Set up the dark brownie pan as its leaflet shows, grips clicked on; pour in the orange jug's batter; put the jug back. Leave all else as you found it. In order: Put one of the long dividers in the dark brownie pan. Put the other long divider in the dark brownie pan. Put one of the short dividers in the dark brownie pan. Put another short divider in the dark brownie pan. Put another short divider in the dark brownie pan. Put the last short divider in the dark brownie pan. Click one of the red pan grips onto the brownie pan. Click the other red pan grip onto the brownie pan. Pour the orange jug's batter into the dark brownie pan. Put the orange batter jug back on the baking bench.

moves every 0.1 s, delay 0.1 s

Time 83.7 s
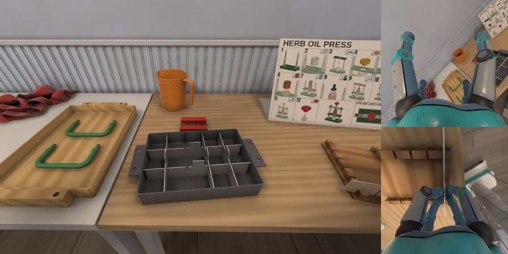C539 R615569292507600498414505448000t500494621i507500622m500507622r493500622e640453270 L439441292539529588592485464126t500573623i573500623m500427623r427500623e365468221 E480538

R499455500500501500500m500463462
R488457502500504500500
R468471506500509500500
R453486510500514500500
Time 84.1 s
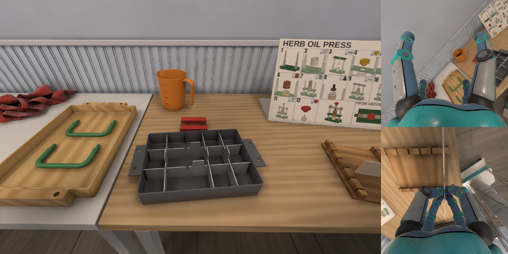C539 R608553294507600498411505454000t500494621i507500622m500507622r493500622e640444264 L439440292539528588592485464126t500573623i573500623m500427623r427500623e365468221 E480538

R447495512500516500500
R446499512500517500500e488524540
R445500511500517500500
R445499511500517500500
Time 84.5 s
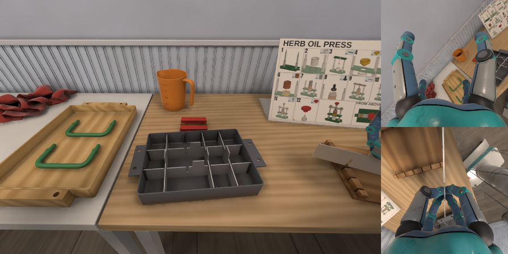C539 R588552298507600497404505474000t500494621i507500622m500507622r493500622e637452274 L439441292539529588592485464126t500573623i573500623m500427623r427500623e365468221 E480538

R445500510500517501500
R446499511500517501500
R446499511500517500500
R445499511500517500500
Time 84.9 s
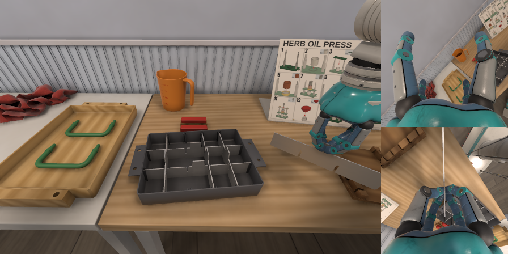C539 R561552303505600495400505502000t500494621i507500622m500507622r493500622e622465296 L439441292539529588592485464126t500573623i573500623m500427623r427500623e365468221 E480538

R445500511501517500500e456518534
R445500511501517500500e455516530
R446499511500516500500
R446499510500516500500
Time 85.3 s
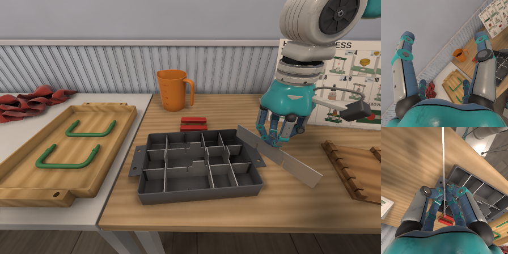C539 R538553308504600494404505526000t500494621i507500622m500507622r493500622e603473309 L439441292539529588592485464126t500573623i573500623m500427623r427500623e365468221 E480538

R445499511500517500500
R445499511500517501500
R445499511501517501500
R447500510501516500500
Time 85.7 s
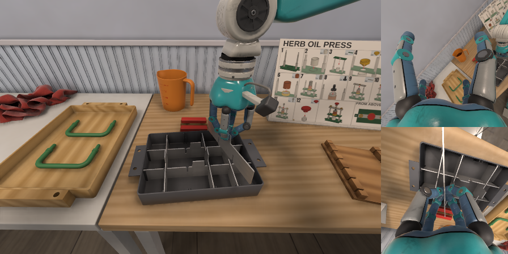C539 R514553312502600493413505549000t500494621i507500622m500507622r493500622e583479315 L439441292539529588592485464126t500573623i573500623m500427623r427500623e365468221 E480538

R449503509501515500500
R460508507500512500500e462510500
R478515504500507501500e478510498
R493514501e491508498
